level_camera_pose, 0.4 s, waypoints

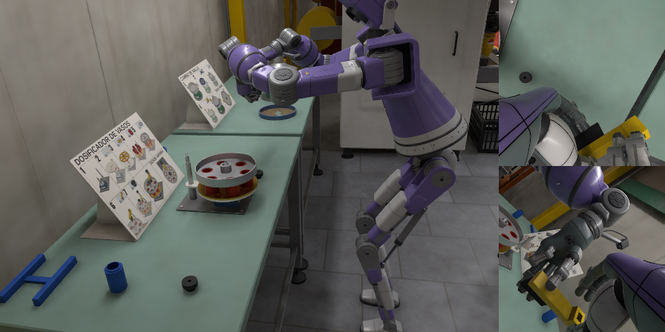R -25 393 1632, -57 82 1, -63 -43 -65, 40, tips 15 19 124, 24 74 126, 6 75 125, -10 40 66. L -4 429 1578, 61 42 67, 29 -91 31, 35, tips 16 -21 124, 24 -71 126, 6 -71 125, -10 -43 56. Base. Camera 713, -3 43 90, 100 8 0
R494598658443582501437457435040t500500500i500500500m500500500r500500500 L499607645561542567529409531035t500500500i500500500m500500500r500500500 B500500500

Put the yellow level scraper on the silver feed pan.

R491603658443582501437457435040 L499607645561542567529409531020t500487497i499506498m500504499
